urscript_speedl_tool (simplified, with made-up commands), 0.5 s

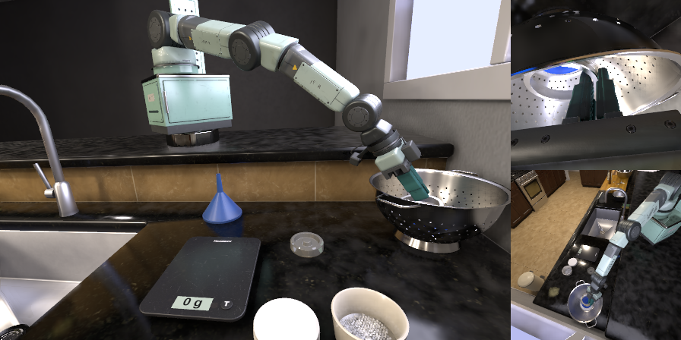R 358 222 526, 54 82 -20, 59 -20 79, 9. Camera 315, -2 27 96, 100 6 0

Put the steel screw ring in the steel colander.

speedl(in_tool([0.010, -0.004, 0.015, 0.00, 0.00, 0.00]), a=5)
rq_move(255)
